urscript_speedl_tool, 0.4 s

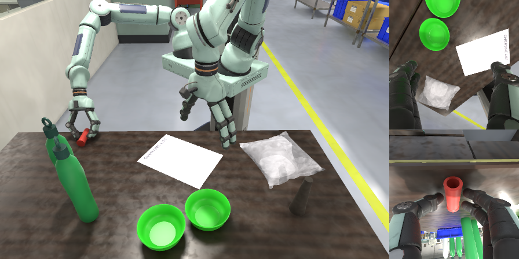R -512 689 882, 10 80 -59, 99 -12 -1, 39, tips 0 -34 176, 15 28 178, -15 28 178. L 28 434 587, 0 100 0, -71 0 71, 152, tips 0 92 177, 15 -91 178, -15 -91 178. Camera 715, -1 60 80, 100 1 0

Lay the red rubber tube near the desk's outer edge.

speedl(in_tool([0.000, 0.000, 0.000, 0.00, 0.00, 0.00]), a=5) # right
rq_move(170) # right
set_thumb([0.000, 0.000, 0.000]) # right
set_index([0.000, 0.002, 0.000]) # right
set_middle([0.000, 0.004, 0.000]) # right
speedl(in_tool([0.000, 0.000, 0.000, 0.00, 0.00, 0.00]), a=5) # left
rq_move(0) # left
set_thumb([0.000, 0.000, 0.000]) # left
set_index([0.000, 0.000, 0.000]) # left
set_middle([0.000, 0.000, 0.000]) # left
